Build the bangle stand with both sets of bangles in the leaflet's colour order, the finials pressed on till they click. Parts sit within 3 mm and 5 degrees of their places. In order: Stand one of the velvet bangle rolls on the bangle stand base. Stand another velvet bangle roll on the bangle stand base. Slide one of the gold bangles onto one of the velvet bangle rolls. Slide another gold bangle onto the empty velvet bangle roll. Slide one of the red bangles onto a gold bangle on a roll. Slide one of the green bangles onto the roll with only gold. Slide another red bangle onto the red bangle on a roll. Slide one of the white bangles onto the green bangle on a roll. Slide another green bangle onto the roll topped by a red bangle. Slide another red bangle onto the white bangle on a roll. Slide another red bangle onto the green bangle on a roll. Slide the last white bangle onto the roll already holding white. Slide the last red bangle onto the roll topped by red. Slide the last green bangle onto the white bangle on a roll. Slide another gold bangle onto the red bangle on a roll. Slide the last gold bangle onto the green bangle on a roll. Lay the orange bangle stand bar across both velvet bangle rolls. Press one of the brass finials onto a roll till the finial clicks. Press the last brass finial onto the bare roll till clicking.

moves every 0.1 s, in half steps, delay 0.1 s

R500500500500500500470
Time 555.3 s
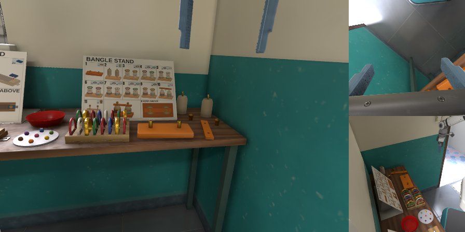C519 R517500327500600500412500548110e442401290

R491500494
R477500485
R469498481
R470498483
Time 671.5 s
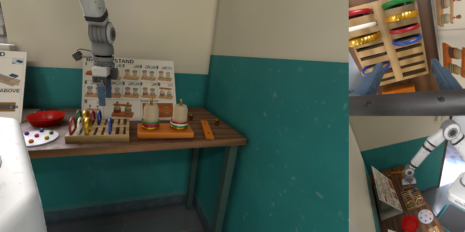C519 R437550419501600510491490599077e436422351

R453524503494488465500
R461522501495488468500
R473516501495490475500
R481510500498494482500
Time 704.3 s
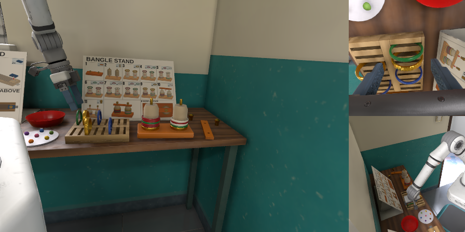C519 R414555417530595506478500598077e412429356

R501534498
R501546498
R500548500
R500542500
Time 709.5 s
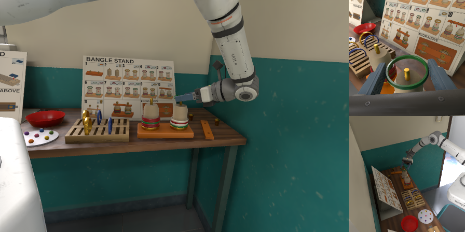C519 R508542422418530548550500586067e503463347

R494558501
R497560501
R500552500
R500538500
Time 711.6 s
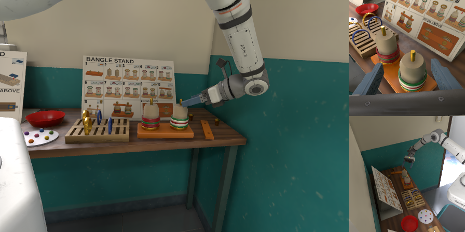C519 R514541414422547542545494589077e503456343

R439472484494486465500
R427484483492486464500
R416496483492486464500
R406506484494486465500
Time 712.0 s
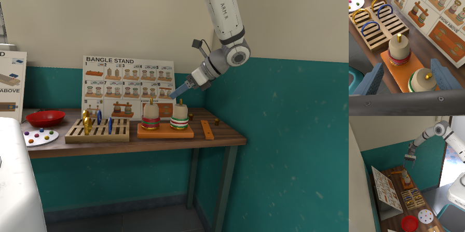C519 R501535411434567532533488594077e489437341

R401510483494486465500
R401512483492486464500
R401512483492486464500
R401510483494486465500
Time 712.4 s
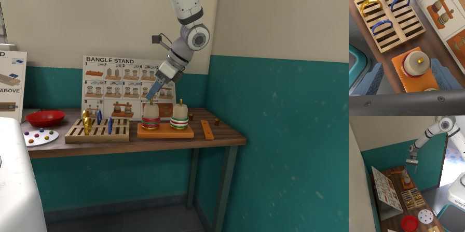C519 R480537407451584523520485597077e471423340

R401510483494486465500
R404512482495486463500
R410514484495488463500
R416516486494488465500
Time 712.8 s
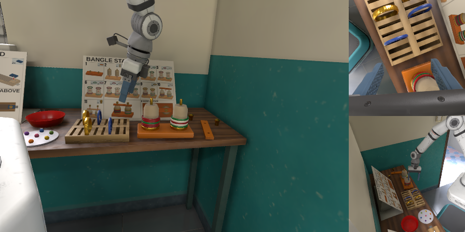C519 R459540404474595516505485599077e452414337

R425522487493486467500
R431528488491486466500
R441534488492488464500
R449536490494488465500
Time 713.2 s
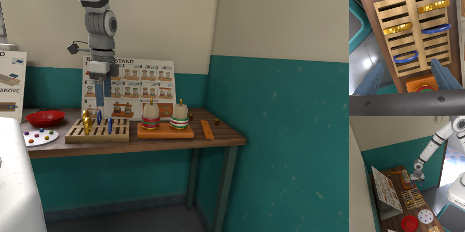C519 R442545401498600509492491599077e438413339

R458538491496488466500
R466538494496488469500
R474530495496490476500
R483520496497494483500
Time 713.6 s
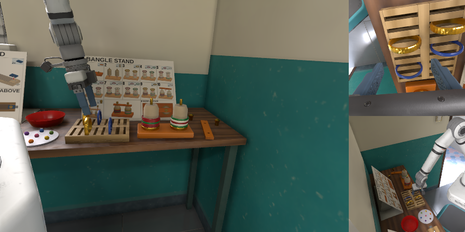C519 R432553399523597507481497598077e425417345

R492510497499498490500
hold
R500500500500500500500
hold
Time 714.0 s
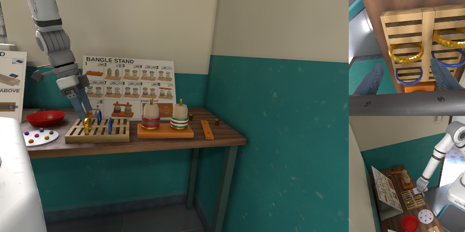C519 R430556399531595507479500598077e421420348

hold
R500514500
R501532498
R500544500
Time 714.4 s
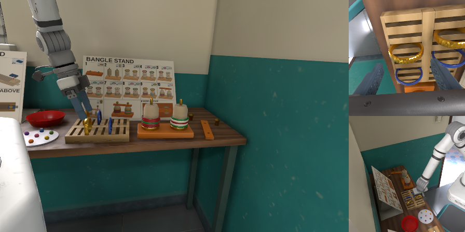C519 R430557398530595506479500598077e421421349

R500548500
R500542500
R500532500
R500518500
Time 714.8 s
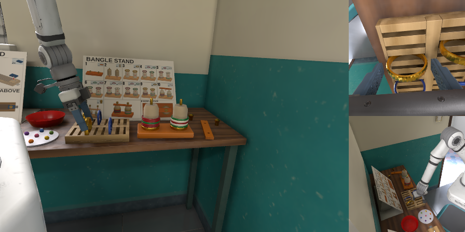C519 R430567399530595506479500598077e420427355

R500508500
hold
hold
R500500500500498500486
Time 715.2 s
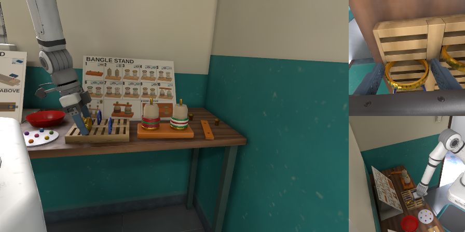C519 R430569399530595506479500598077e419429357

hold
R501500498500500500500
hold
R500500500
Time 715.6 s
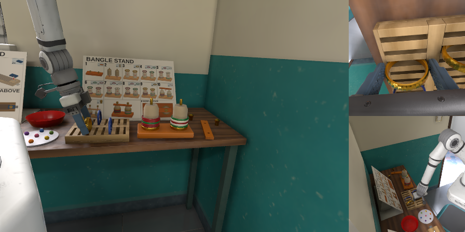C519 R430569399530595507478500598067e419428357

hold
R500496500
R500476500
R500450500
R500420500
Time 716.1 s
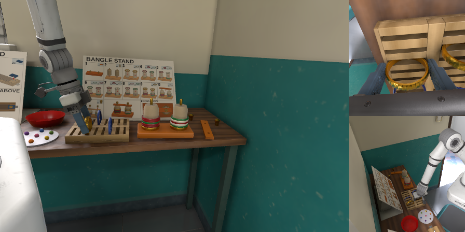C519 R430567399530595507478500598067e420427356

R501404498501502503500
R508408498506508513500
R516424501509514523500
R523442501511518527500
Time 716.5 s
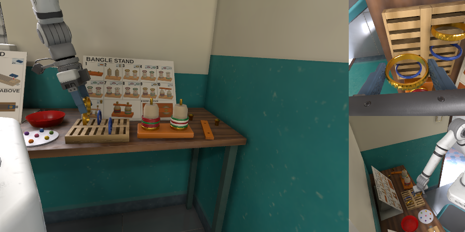C519 R431549398526596508481497598067e424415342

R522454503512520529500
R527462503514520530500
R530468505514520530500
R533476507514520530500
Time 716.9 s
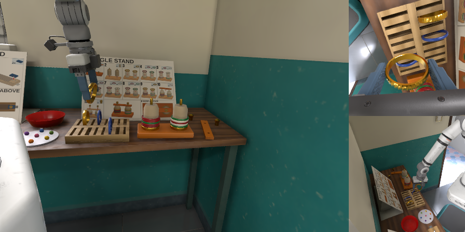C519 R436538399507599514496486599067e432408331

R537484510514520530500
R542490513514520530500
R543494514514520530500
R545498515514520530500
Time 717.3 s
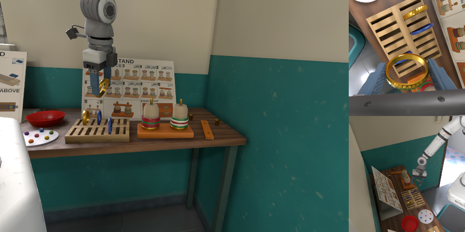C519 R444534401487596525515477596067e440407327

R547498516514520530500
R548498517515520529500
R548498517516520530500
R548496517515520531500
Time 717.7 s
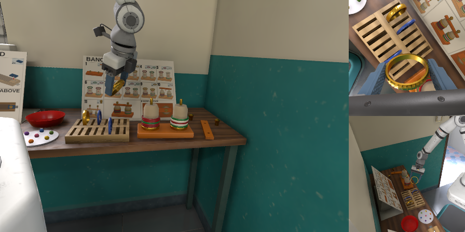C519 R454534404471588537535474590067e450409329

R548496517514520530500
R547498516514520530500
R543500514514520530500
R541502515514520530500
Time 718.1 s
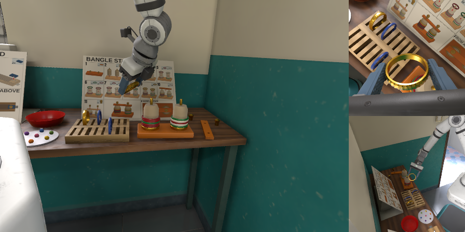C519 R465533408458575551554475580067e461413332

R538502515514520530500
R535504516515520529500
R531506515515520529500
R528508516514522530500
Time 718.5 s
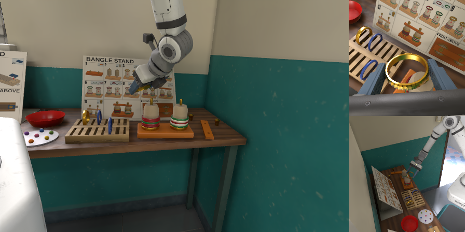C519 R473534411452559565570482569067e471420335

R526508515514520530500
R525508514514520530500
R522508510513518528500
R516508508510514521500
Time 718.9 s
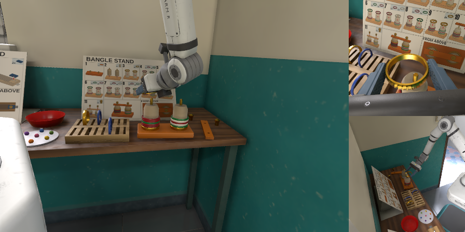C519 R479536414451541577583493556067e480428339

R513506506507510514500
hold
hold
R498498499500500500500
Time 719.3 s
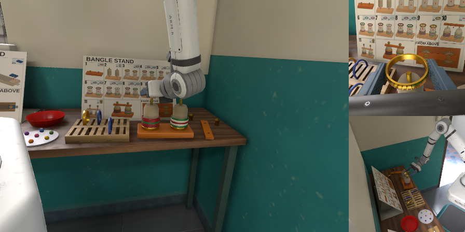C519 R482537416453531583587500549067e485433341

hold
R499502502
R496518507
R495534511
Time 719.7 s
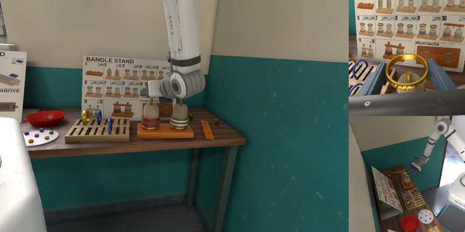C519 R482537416453531583587500549067e485433341

R496546509
R497550508
R498552503
R499554502
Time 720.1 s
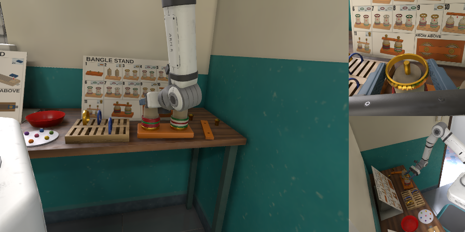C519 R481547418453531583587500549067e488440346

R500546500
R500536500
R499520497
hold
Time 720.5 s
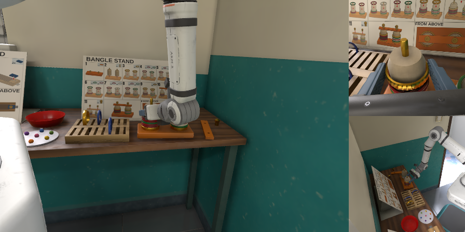C519 R481557418453531583587500549067e491449350

hold
R500498500
R500498500500498500510
hold
hold
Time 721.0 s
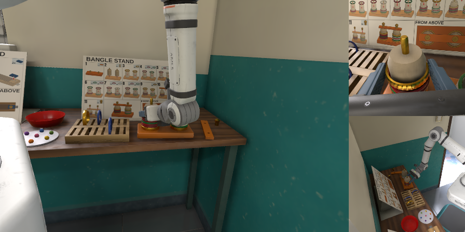C519 R481557418453531582587500550067e491449351

R500500500
R502498497
R510488481
R520474463
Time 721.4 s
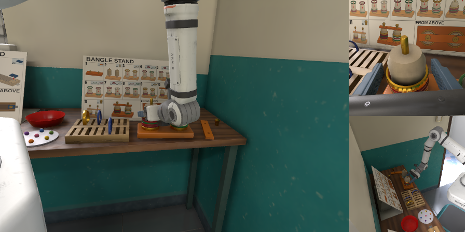C519 R481557418452531582587500550077e492449350

R521456454495494492500
R515442455492488483500
R499442468489484473500
R487452484486482470500
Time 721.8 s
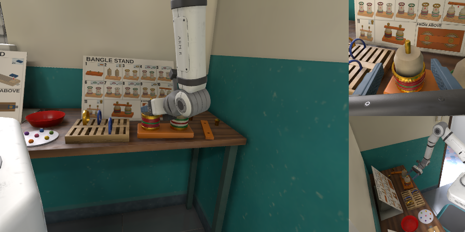C519 R485548409451536579584496554077e491439341

R474462495486478470500
R467470500486478470500
R457482503486480470500
R448492507485480469500
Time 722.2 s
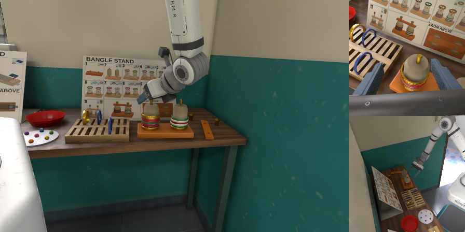C519 R480540407451555568573484566077e480425336

R441502509485480469500
R435508512486480470500
R431514514486480470500
R431514514486480470500
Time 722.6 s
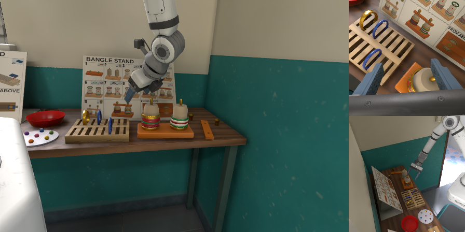C519 R468540409457572554558476578077e466418336

R431514514486480470500
R432514513486480470500
R432516513485480469500
R432514513485480469500
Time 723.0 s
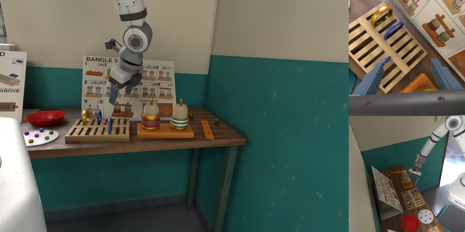C519 R453543412468586540539473588077e453416339

R432512516486480470500
R435512515486480470500
R441514514486480470500
R446516513486480470500
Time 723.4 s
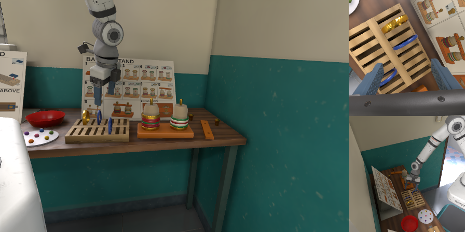C519 R438546415484595527519476595077e440416343

R453518510486480470500
R458518509485480469500
R465520506485480469500
R471520505488480468500
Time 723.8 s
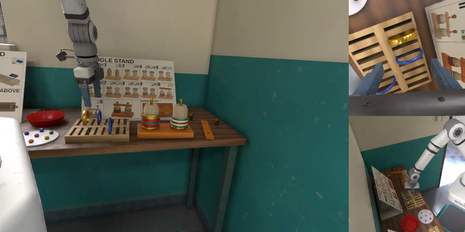C519 R427550417503599516500484599077e429420349

R473520504488480471500
R476520504487482472500
R481516504491486477500
R486510503495490485500
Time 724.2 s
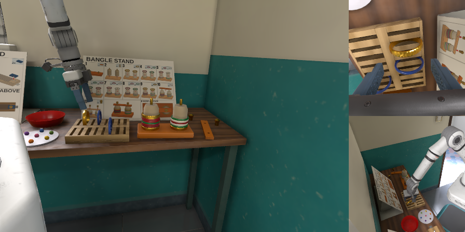C519 R421554418524597508483496598077e419426355

R494504501497494493500
hold
hold
hold
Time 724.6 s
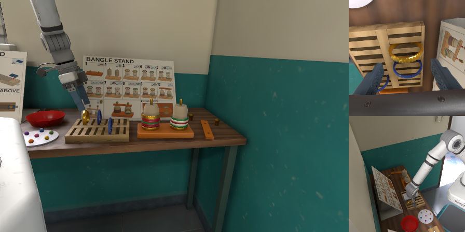C519 R419556419530595507478500598077e416429357

R499516497
R501534498
R500546500
R500548500
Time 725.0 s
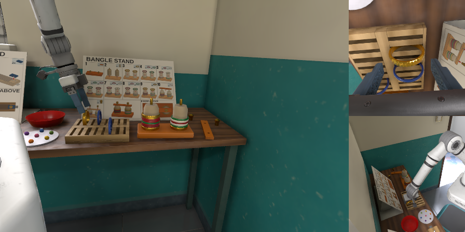C519 R420559419530595507478500598077e415430358

R500542500
R500532500
R500518500
R501510498
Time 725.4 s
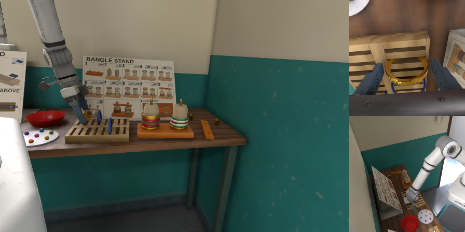C519 R420568419530595507478500598077e414436363

hold
hold
R500500500500502500486
hold
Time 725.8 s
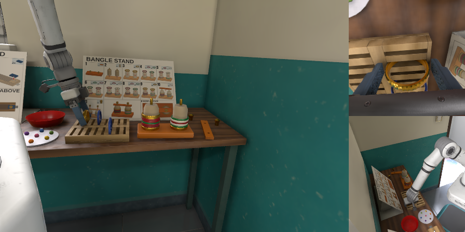C519 R420570419530595507478500598077e414437363

hold
hold
R500494500
R500476500
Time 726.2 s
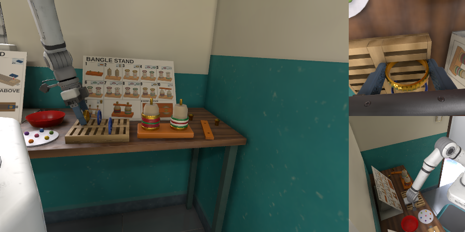C519 R420570419530595507479500598067e414437364

R500452500
R500424500
R503408499499500502500
R516408498502504511500
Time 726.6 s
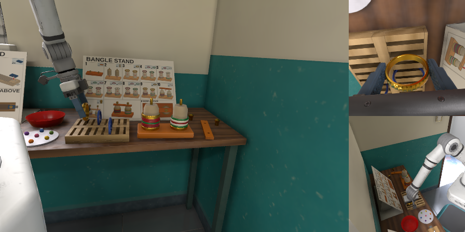C519 R420560419530595507479500598067e415431359

R528420497503508521500
R540436497505512529500
R547450497504512534500
R554460497506512535500
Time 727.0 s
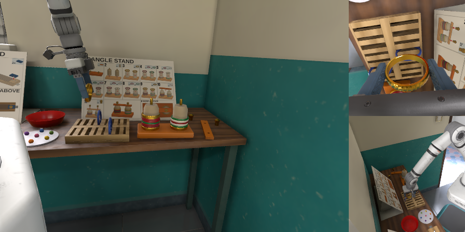C519 R425543418517598508484495599067e424420348

R560468499506514535500
R569476500506514535500
R575484502506512535500
R583490502506512535500
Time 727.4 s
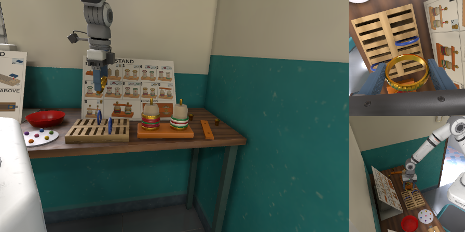C519 R438535418491599511496488599067e437415342

R587494502504512534500
R590498501504512534500
R593498501506512535500
R593498501506514535500
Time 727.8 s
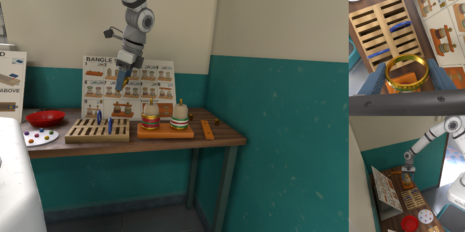C519 R457534418468593517509485599067e452418343

R592498503506514535500
R589500503506512535500
R586500504506512535500
R580500502506514535500
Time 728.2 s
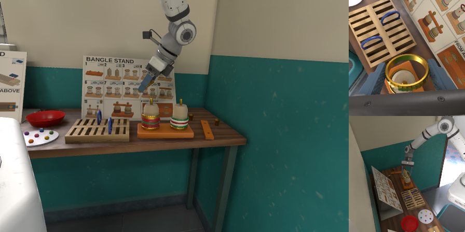C519 R477533419446581525522485596067e470426345

R574502503506514535500
R569504504506514535500
R564506504506512535500
R557508504506512535500
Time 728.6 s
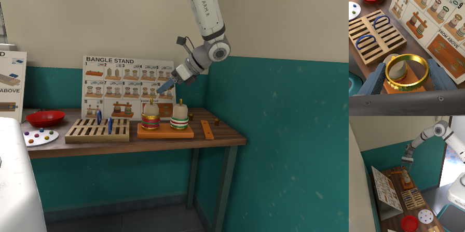C519 R493534420430563534535489593067e486438346

R550508504507514533500
R544508505505514532500
R540508505505512529500
R531508504504508524500
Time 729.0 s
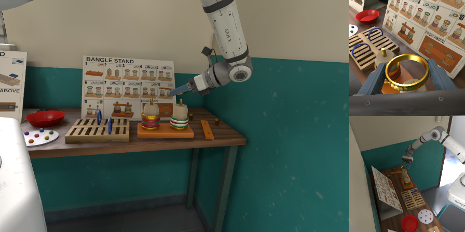C519 R505536420421543543546496589067e498452346

R521506501503506517500
R510502499502504508500
hold
hold
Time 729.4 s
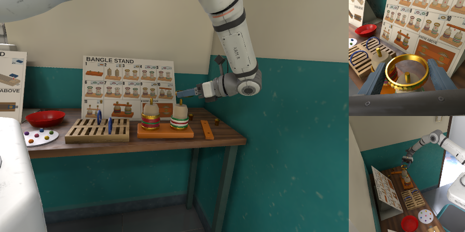C519 R510537421418531548550500586067e503460346

hold
R493518503
R487536506
R487546506
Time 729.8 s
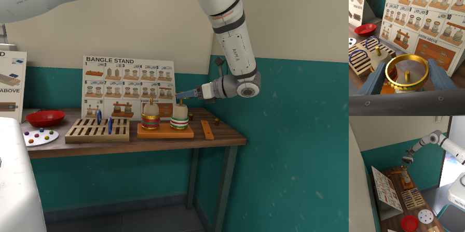C519 R509540421418531548550500586067e503461346

R491550503
R494554501
R497554501
R500546500
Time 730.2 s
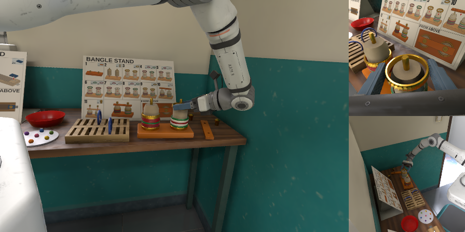C519 R507551422418531548550500586067e504468349

R500536500
R500520500
hold
hold
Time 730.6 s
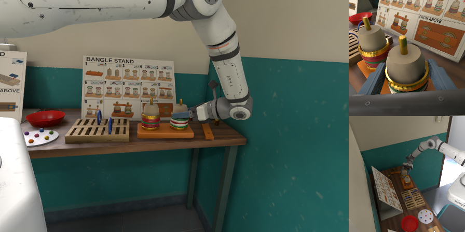C519 R507557422418531548550500586067e506474350

R501498498500500500510
hold
hold
hold
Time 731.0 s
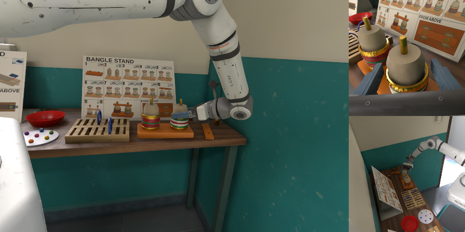C519 R508557422418531548550500586077e506474350

R501498498
R517488489
R536476478500502500478
R552466475493506496500
R560464477484512492500
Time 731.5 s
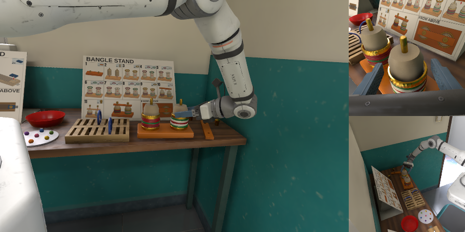C519 R511555420418531548551500586077e507473348

R549472491477518487500
R536484504474522485500
R525494514472522484500
R522498517472522484500
